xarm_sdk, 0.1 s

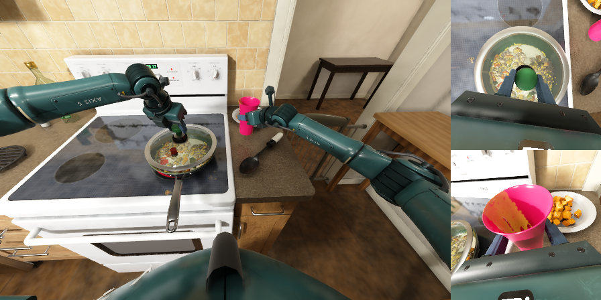R 706 -96 1034, 80 41 -43, 46 -89 1, 68. L 573 167 1055, 42 -10 -90, -26 -96 -1, 40. Base. Head 0 42. Camera 114 0 1368, 74 0 -67, 0 -100 0
right.set_servo_cartesian([706.4, -96.2, 1033.9, 179.1, -64.7, 28.2])
right.set_gripper_position(529)
left.set_servo_cartesian([573.0, 167.3, 1055.5, -179.2, -25.3, -15.6])
left.set_gripper_position(311)
base.move(0.0, 0.0, 0.0)
head.move(-0.1, 42.1)

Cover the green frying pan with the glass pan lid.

right.set_servo_cartesian([706.3, -97.2, 1007.9, 179.9, -64.7, 26.8])
right.set_gripper_position(485)
left.set_servo_cartesian([572.0, 165.4, 1046.4, -179.1, -25.4, -15.7])
left.set_gripper_position(261)
base.move(-0.1, -0.1, 0.0)
